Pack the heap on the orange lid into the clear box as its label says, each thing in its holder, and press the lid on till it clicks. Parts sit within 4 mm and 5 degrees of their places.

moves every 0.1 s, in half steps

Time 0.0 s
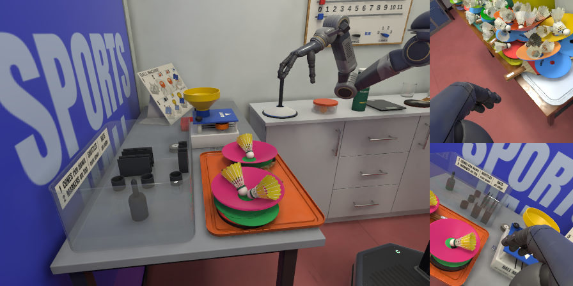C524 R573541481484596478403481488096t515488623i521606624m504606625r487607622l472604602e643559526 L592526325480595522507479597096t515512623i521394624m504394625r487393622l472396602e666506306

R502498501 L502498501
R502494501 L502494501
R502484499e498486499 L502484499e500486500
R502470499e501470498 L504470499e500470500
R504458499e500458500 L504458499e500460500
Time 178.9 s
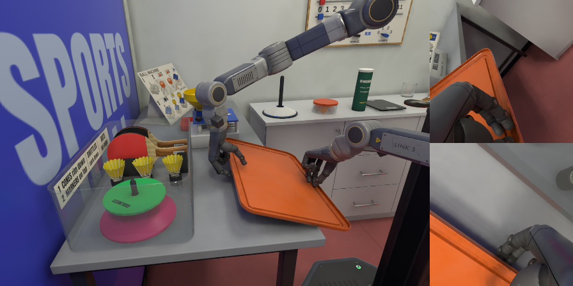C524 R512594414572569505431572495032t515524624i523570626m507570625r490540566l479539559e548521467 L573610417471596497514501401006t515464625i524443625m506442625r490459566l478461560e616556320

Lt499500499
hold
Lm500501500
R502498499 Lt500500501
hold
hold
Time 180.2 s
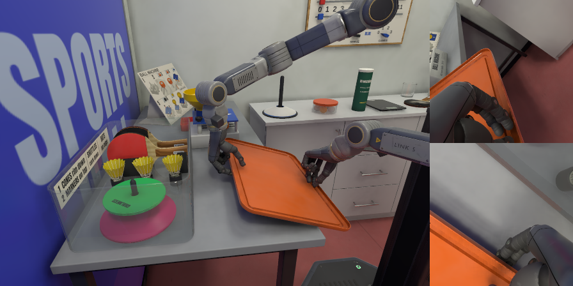C524 R512594414572570505431572495018t515530624i523561626m507564625r490540566l479539559e548521467 L573610417471596497514500401006t515463625i524443625m506443625r490459566l478461560e616556320

Rt500504500i500494500m500495500
Rt500504500i500496500m500495500
Rt500504500i500495500m500494500
Rt500505500i500497500m500494500
Rt500505500i500500499m500494500
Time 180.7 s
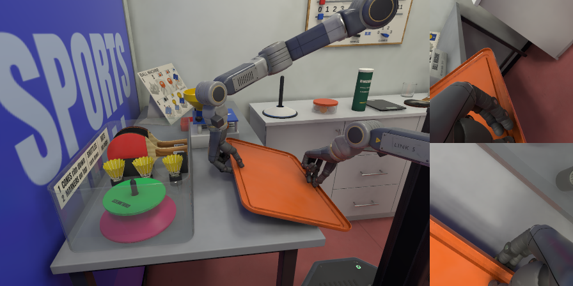C524 R512594414572569505431572495005t515535625i524555626m507555626r490540566l479539559e548521467 L573610417471596497514501401006t515464625i524443625m506442625r490459566l478461560e616556320

Rt500508497i499495498m499496498
Rt502525489i497486494m498489493r500500498l500501498
Rt505539478i495478490m498482488r500500497l501500497
Rt507542474i494477488m499480486l501501497
Ri494476488m499479487r500500497l501501498 L505482497501500498500
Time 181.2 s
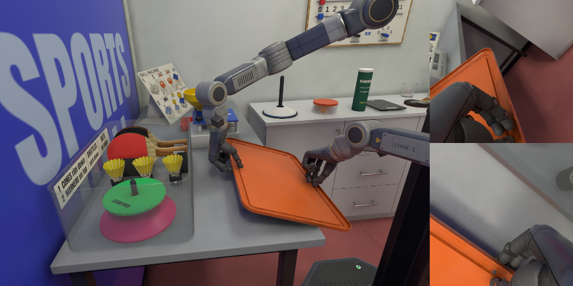C524 R512594414572569505431572495000t515539623i523553625m506554625r490540563l479539556e548521467 L573610417471596497514501401006t515464625i524443625m506442625r490459566l478461560e616556320

Rt507540475m499479486r500500497l500501498 L510450493501498496500e503494490
Rl500500498 L503432474503496490500e500488477
Ri494476487r500500497l500500498 L482436447506492481500e493476459
R496484499501500504500 L461446424507490475500e488466447
R486456498500498508500r500501497l500501498 L450452413508488471500e487460444
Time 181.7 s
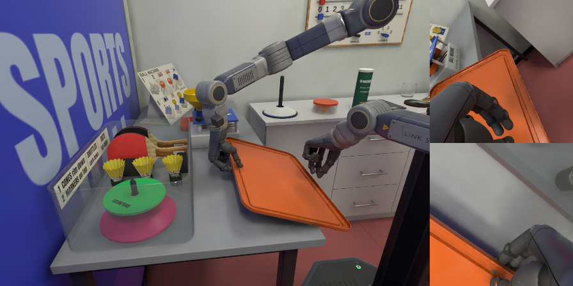C524 R512593414571570505430571495000t515540623i524553626m506554625r491540559l479540553e548521467 L570595406484599499519502402006t515464625i524443625m506442625r490459566l478461560e615550311

R480434498499498512500 L447456410509484469500
R480426498500498515500 L446458412509480469500
R484420498499498516500r499501499l500501499 L446456414510480472500
R486414498498498520500e491462524 L448454414509478477500
R490406497498498529500e496460536 L449450417506476485500
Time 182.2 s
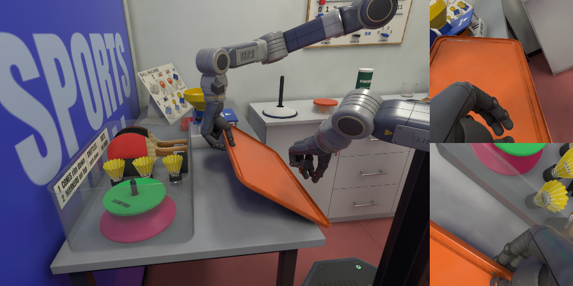C524 R506573413560580506420560493000t515539623i524553625m506553624r490542557l478542551e546512474 L555583381509599508537504407006t515464625i524443625m506442625r490459566l478461560e614540300

R499396498497498539500m499480487r500501499e501458548 L450448419505476491500
R515392500494500548500e508460559 L450444421504476501500
R533394501495500553500e514464560 L451442424504474509500
R546402501495498555500e515466550 L453440424504474516500
R548410499494498557500 L453438426505474524500
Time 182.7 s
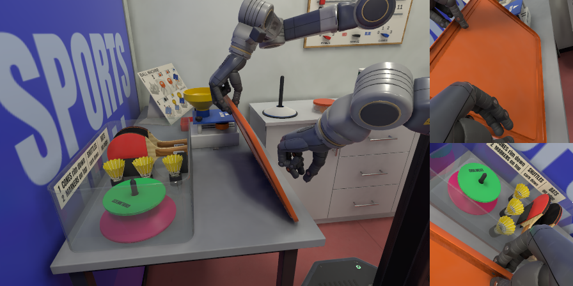C524 R509545413517599502402517491000t515539623i523552625m505553624r490542556l478542551e549502489 L541567359504599515558510419006t515464625i524443625m506442625r490459566l478461560e619535294

R548418499494500557500 L454436429506476529500
R546426499494500557500 L453436430506478531500
R542434499496500557500e500476506 L453434432506480531500
R537442500496500557500e496476499 L453432432508480531500
R535446500496498557500e493480494 L455432433508484529500
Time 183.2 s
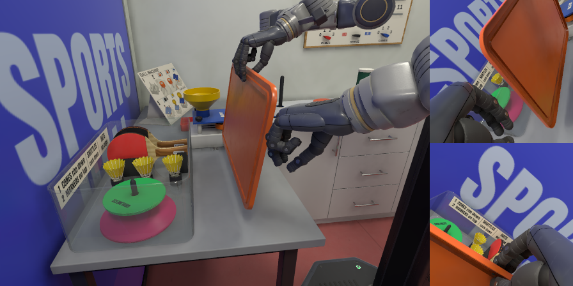C524 R518525413462592497408462491000t515539624i523552625m505553624r490542556l478542551e550495494 L526549339472594519568534434006t515464625i524443625m506442625r490459566l478461560e627536294

R535448502496498557500e490480485 L454432435507486525500
R529452502494500557500e485480473 L464448450503490518500e490496493
R523456500494500559500e483482466 L484474477502496509500e493494494
R519458499496500559500e482482460 Le499498498
R517460499496500559500e484500462 Le498502501
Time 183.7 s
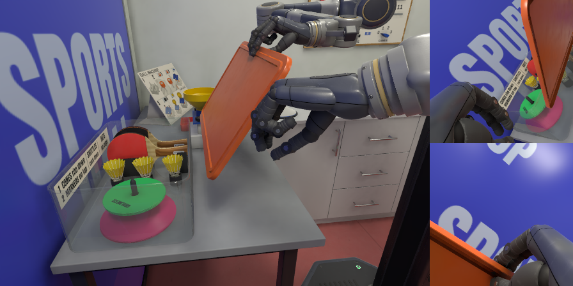C524 R524511412419558492442419494000t515539624i523552625m505553624r490542556l478542551e546490486 L518538328458588520567545441006t515464625i524443625m506442625r490459566l478461560e625534293

R502472499494500559500e495534480
R480492498494500559500e507560504
R455516497493500560500e515572513
R437534494493500560500e519580512
R426546491495498555500e524586505
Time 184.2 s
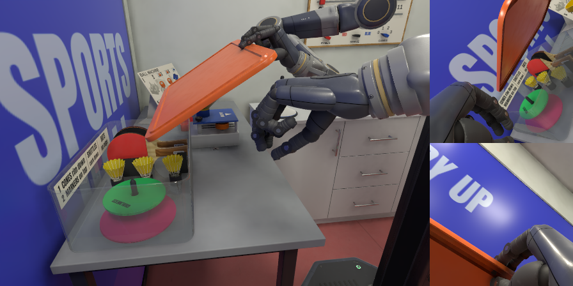C524 R514510411401506491494400500000t515539623i524553625m505554625r490542556l478542551e548506486 L518538328458589520567545441006t515464625i524443625m506442625r490459566l478461560e625535294

R415550490498498543500e528588496
R411550491498500530500e530584484
R410552493499500518500e518566466
R409552493499500512500
R407550492499500512500
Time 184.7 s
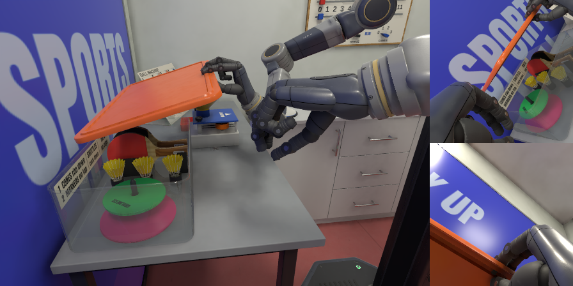C524 R489525407402480490520402501000t515539623i524553625m505554625r490542556l478542551e553525478 L518538329458589520567545441006t515464625i524443625m506442625r490459566l478461560e625535294

R429536494
R469512499499500504500
hold
Ri494475487m499479487
hold
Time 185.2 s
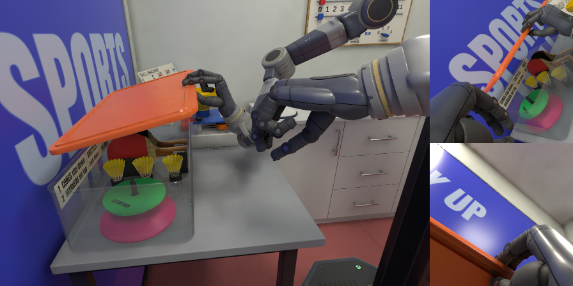C524 R480530407403477490523403501000t515540623i524553626m506554625r490542556l478542551e552528471 L518538328458588520567545441006t515464625i524443625m506442625r490459566l478461560e625535294

hold
hold
R501496502 L501500504
hold
hold
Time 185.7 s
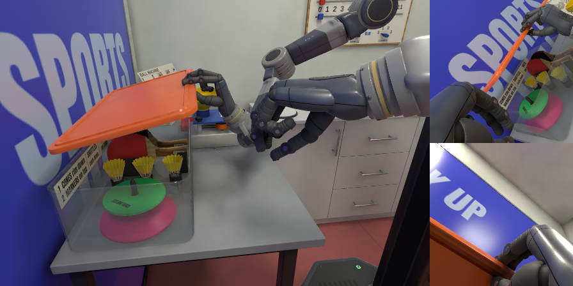C524 R480530407403477490523403502000t515540623i523553626m506554625r490542556l478542551e552527471 L518538329458589520567545441006t515464625i524443625m506442625r490459566l478461560e625535294

hold
Rt500516494i497491495m499492494
Rt499507500i497504500m498494495
Rt500509499i497506500m498493494
Rt502512499i497502499m500489493
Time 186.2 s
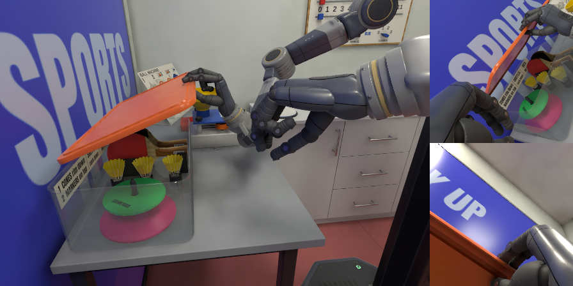C524 R480530407403477490523403502004t513540625i520560626m503556625r490542556l478542551e552527471 L518538329458589520567545441006t515464625i524443625m506442625r490459566l478461560e625535294

Rt502513497i498493497m502485491
Rt503514496m503483490
hold
R501498502499500502500
hold
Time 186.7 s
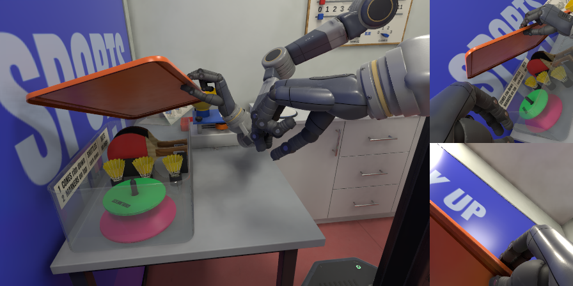C524 R480530407403477490523403502001t515540626i518560626m503552623r490542556l478542551e552527471 L518538329458589520567545441006t515464625i524443625m506442625r490459566l478461560e625535294

hold
hold
hold
hold
R505500504
